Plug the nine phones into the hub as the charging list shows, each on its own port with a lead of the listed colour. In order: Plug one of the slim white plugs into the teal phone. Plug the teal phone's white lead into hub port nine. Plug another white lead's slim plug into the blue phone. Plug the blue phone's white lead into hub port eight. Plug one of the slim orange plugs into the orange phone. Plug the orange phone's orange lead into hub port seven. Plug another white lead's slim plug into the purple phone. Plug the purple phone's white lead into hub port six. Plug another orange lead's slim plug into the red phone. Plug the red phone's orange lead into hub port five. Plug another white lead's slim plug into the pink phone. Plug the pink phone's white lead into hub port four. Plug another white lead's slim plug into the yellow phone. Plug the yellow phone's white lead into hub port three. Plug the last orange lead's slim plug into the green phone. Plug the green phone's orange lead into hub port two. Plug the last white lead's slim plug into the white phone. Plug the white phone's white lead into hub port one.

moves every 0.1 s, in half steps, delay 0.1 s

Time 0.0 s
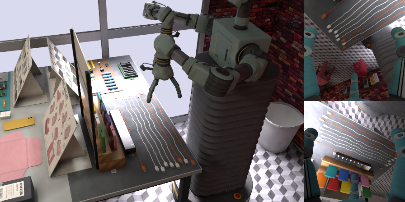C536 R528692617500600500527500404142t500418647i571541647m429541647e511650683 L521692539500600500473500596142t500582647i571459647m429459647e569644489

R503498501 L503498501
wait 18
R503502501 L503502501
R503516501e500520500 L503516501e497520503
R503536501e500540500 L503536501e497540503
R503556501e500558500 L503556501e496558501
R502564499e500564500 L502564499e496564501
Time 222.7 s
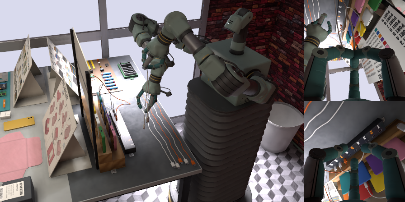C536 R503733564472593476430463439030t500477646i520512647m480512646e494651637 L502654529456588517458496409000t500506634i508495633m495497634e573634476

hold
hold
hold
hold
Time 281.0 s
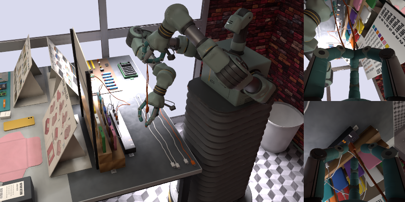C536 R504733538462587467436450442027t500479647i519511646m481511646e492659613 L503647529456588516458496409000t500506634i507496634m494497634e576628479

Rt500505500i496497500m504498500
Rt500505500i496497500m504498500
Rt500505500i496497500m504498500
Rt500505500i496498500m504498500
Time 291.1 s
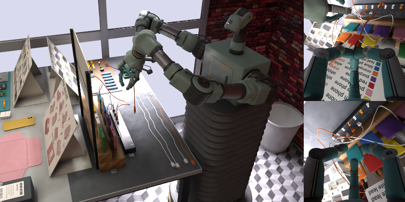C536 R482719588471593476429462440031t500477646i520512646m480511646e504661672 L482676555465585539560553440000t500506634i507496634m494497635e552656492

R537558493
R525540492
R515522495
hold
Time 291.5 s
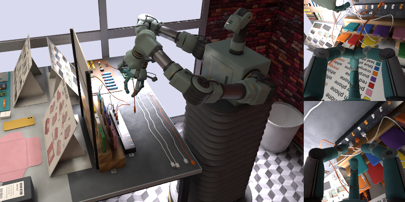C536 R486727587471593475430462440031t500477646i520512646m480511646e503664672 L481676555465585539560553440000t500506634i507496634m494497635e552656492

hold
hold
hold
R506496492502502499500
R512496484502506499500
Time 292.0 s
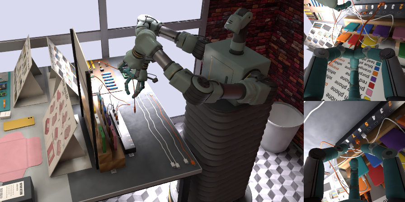C536 R487728587472593475430462440031t500477646i520512646m480511646e502665671 L481676555465585539560553440000t500506634i507496634m494497635e552656492

R520494469502514499500
R530492453502524499500
R540488433501534497500
R551486415501542496500
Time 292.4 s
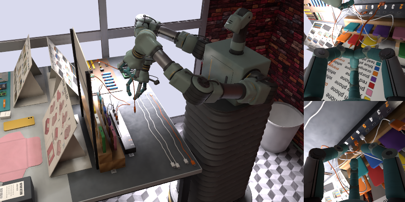C536 R490727581470593479423464447031t500477646i520512646m480511646e498660661 L481676555465585539560552440000t500506634i507496634m494497635e552656492

R559484398503548495500
R559484392503552497500
R535488403499546504500
R507492420496536514500
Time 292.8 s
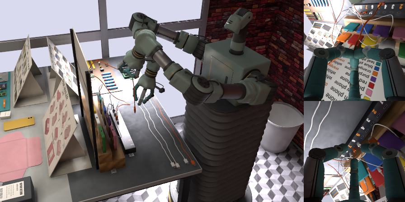C536 R498726565467594489412465469031t500477646i520512646m480511646e495649634 L481676555465585539560553440000t500506634i507496634m494497635e552656492

R479496446493522523500
R463500468491510526500
R461500483493504523500
R468500491495500518500
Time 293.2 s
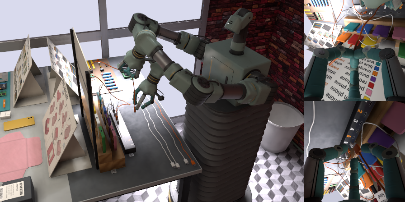C536 R494725558456589489413455478031t500477646i520512646m480511646e495646625 L482676555465585539560553440000t500506634i507496634m494497635e552655492

hold
R494498495
hold
hold
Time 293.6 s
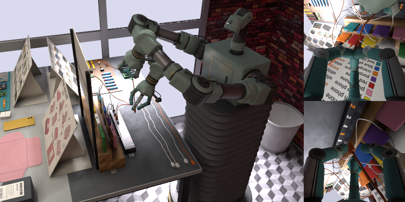C536 R490726557451586488416450479031t500477646i520512646m480511646e494647624 L481676555465585539560553440000t500506634i507496634m494497635e552655492

hold
R501498502
R499498504
R498498507
hold
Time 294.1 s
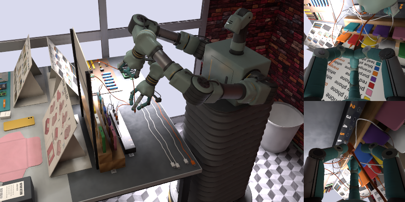C536 R490726558451586488416450479031t500477646i520512646m480511646e494648624 L481676555465585539560553440000t500506634i507496634m494497635e552655492

R501498504
hold
R503496501t500504500i497498500m503499500
Ri496498500m504498500
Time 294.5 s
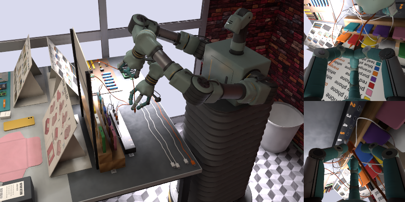C536 R490726558451586488416450479031t500477646i520512646m480511646e494648625 L481676555465585539560553440000t500506634i507496634m494497635e552656492

Rt500505500
Rt500505500i496498500m504498500
Rt500505500i496498500m504498500
Rt500505500i496498500m504498500
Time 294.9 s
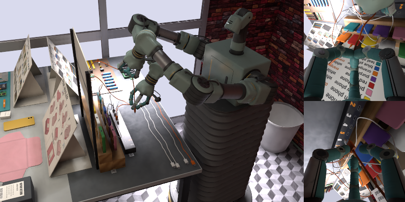C536 R490726559451586488416450479020t500483646i516509646m484509646e494648626 L481676555465585539560553440000t500506634i507496634m494497635e552656492

Rt500505500i496498500m504498500
Rt500505500i496497500m504498500
Rt500505500i496497500m504498500
Rt500505500i496497500m504497500
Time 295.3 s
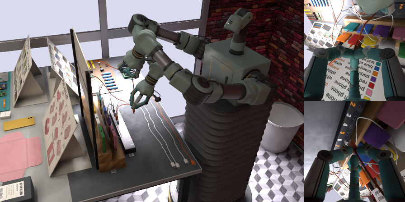C536 R490726559451586488416450479009t500489647i511507647m488507646e494648626 L481676555465585539560553440000t500506634i507496634m494497635e552655492

Rt500500499i495497500m504497500
Rt500498500i495497500m504497500
Rt500502499i497498498m503499498
Rt500506498i494497496m506497496
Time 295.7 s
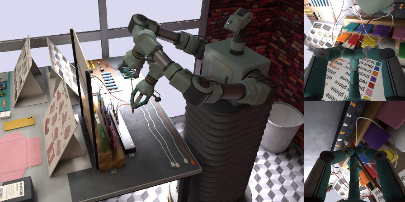C536 R490726559451586488416450479004t500491646i509504648m491505647e494648626 L481676555465585539560553440000t500506634i507496634m494497635e552656492

hold
hold
hold
R504498499496500499500t500506497i491496494m509496495 L504500501
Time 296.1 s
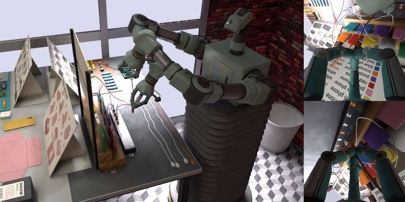C536 R490726559451586488416450479002t500494646i509504647m491504646e494648626 L481676555465585539560553440000t500506634i507496634m494497635e552656492

R502496499491500497500t500507497i490495494 L504502499
R503494501481500493500m510495494 L504506499
R501492504472500490500 L504510499
R501490504460500487500 L504514501
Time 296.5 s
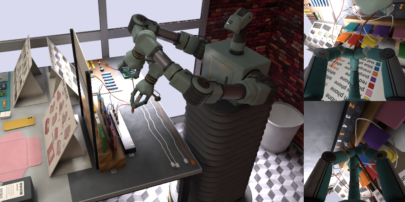C536 R490725558453587484415450481001t500495646i509504647m491505646e494649629 L482677555465585539560553440000t500506634i507496634m494497635e552656492

R501490504451500484500 L504514501t500494495m509505493
R502490506446500481500 L504512501t500502499i499500498m501501498
R502488506444500482500 L504508499t500516504i514492504m485491504
R501488504449500482500 L504504499t500527507i525485506m474485506
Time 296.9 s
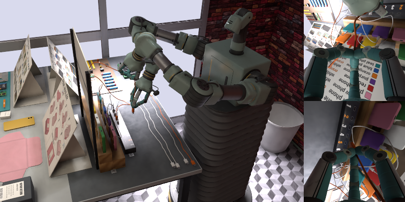C536 R490725558460584464411455493001t500495646i509504647m491505646e493658645 L482679555465585539560553440000t500507634i508496634m494497634e552658491

R501488504455500484500 Lt500526506i525485507m474485507
R503492501467500489500 Lt500517502m483490503
R503492501477500493500 Li507496501
hold
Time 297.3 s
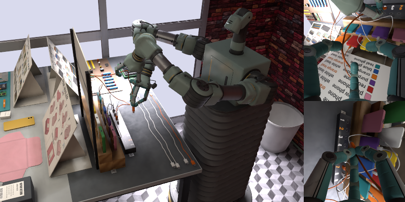C536 R490723559467575442407463504001t500495646i509504647m491505646e497670661 L482680555465585539560553440058t500536640i533481641m468482641e552658491

L504496499
L507492496498502501500t500502500
L510486491494504502500t500502501
L516474483488506502500
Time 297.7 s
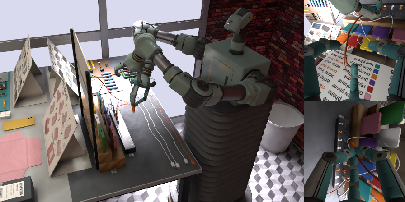C536 R490722558468573439407464506001t500495646i509504647m491505646e497671663 L482680555465585539560552439061t500538640i534481641m466481641e552658491

L521464473484508503500
L525454467480510504500
R504498499 L528450462478512505500
R500502500502500499500 L528448462476512503500
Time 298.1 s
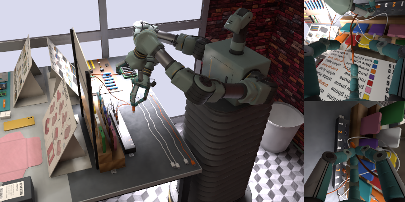C536 R490723559468573439407464506001t500495646i509504647m491505646e497671663 L484675551465587534557549434062t500539641i534481641m466481641e554653490

R494510502508500498500 L527448460476512503500
R485520505517502493500 L528448462476512503500
R476532505526502490500 L528450462476512503500
R464546507538504486500 L528450462476512503500
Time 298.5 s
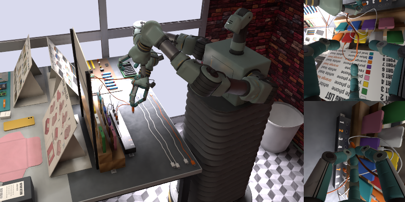C536 R488724559469576442406465504001t500495646i509504647m491505646e497671662 L488668545466591525551540424062t500539641i534481641m466481641e558643490

R454556506548504487500 L528452462478510503500
R445566504557504495500 L524460470482508503500
R442570501561504506500 L518470478486506502500
R445568498559502515500
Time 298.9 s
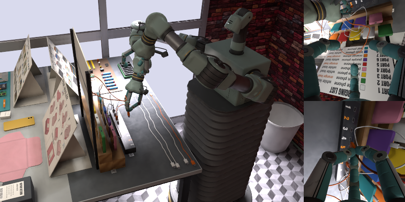C536 R480735561474590466404471498001t500495646i509504647m491505646e492666647 L492660539465592515545531416062t500539641i534481641m466481641e563634490

R453562496554500519500 L506490494496502501500
R465556496540500515500
R476552497526500511500
R487546500
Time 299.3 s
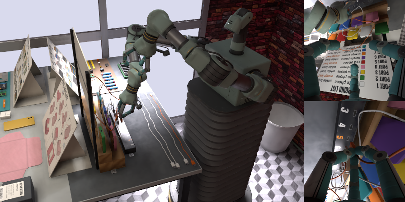C536 R473744561467594489407466490001t500495646i509504647m491505646e490665634 L492659537465593513544529415062t500539641i534481641m466481641e564633490

R494536502
R500522500
hold
hold
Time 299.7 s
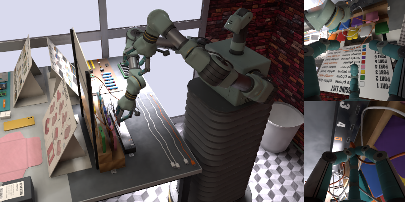C536 R471751561465593495407464488001t500495646i509504647m491505646e489669629 L492659538465593513544529415062t500539641i534481641m466481641e564633490

hold
hold
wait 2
R503500503500514500500
R505502503497526499500
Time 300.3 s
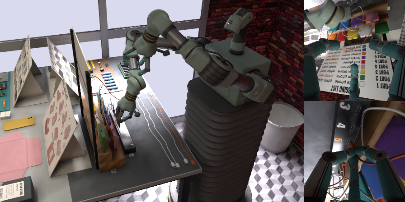C536 R471752561464593495407464488001t500495646i509504647m491505646e489669629 L492659537465593513544529415062t500539641i534481641m466481641e564633490

R505506503497526499500
R504508501
R503510501
R503510501
